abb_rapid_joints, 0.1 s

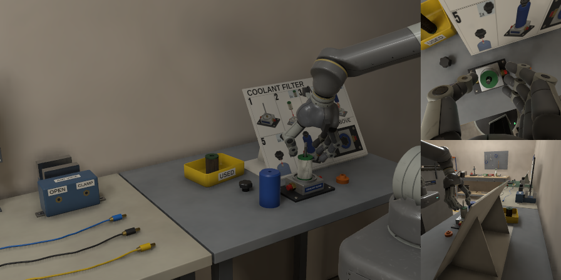R joints 100 46 98 129 -91 65 139, 509 -199 128, 38 -19 -91, -50 -86 -3, 56, tips 0 -40 176, 30 39 178, 0 39 178, -30 39 178. Torso joints 717. Camera -318 885 607, 72 -62 -31, -66 -75 -3
MoveAbsJ [100.0,46.3,98.4,129.1,-90.9,64.9,138.7], vmax, fine, tool0;
g_MoveTo 56.0;
Set_thumb [0.0,-40.1,175.8];
Set_index [30.3,38.7,178.4];
Set_middle [0.0,39.2,178.0];
Set_ring [-30.3,38.6,177.8];
Set_torso [716.8];

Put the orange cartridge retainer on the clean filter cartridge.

MoveAbsJ [97.2,47.0,95.2,119.8,-83.2,73.6,140.8], vmax, fine, tool0;
g_MoveTo 51.1;
Set_thumb [0.0,-37.8,175.3];
Set_index [30.3,36.5,177.4];
Set_middle [0.0,38.2,178.0];
Set_ring [-30.3,37.1,177.8];
